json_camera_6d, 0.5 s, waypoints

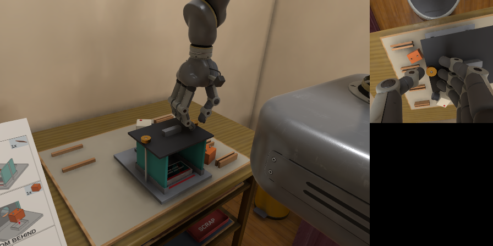R 28 -17 751, -7 89 45, -88 15 -44, 29, tips 0 -27 176, 30 25 178, 0 25 178, -30 25 178. Base. Camera 504, 7 -89 -45
{"arm": {"position": [0.028, -0.017, 0.751], "rotation": [0.460, 0.433, -0.775, -0.885, 0.155, -0.439], "gripper": 0.029, "thumb": [0.000, -0.027, 0.176], "index": [0.030, 0.025, 0.178], "middle": [0.000, 0.025, 0.178], "ring": [-0.030, 0.025, 0.178]}, "base": [0.000, 0.000, 0.000]}

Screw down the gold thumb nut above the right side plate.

{"arm": {"position": [0.027, -0.015, 0.753], "rotation": [0.997, 0.076, 0.008, -0.027, 0.453, -0.891], "gripper": 0.029, "thumb": [0.000, -0.027, 0.176], "index": [0.030, 0.024, 0.178], "middle": [0.000, 0.025, 0.178], "ring": [-0.030, 0.025, 0.178]}, "base": [0.000, 0.000, 0.000]}
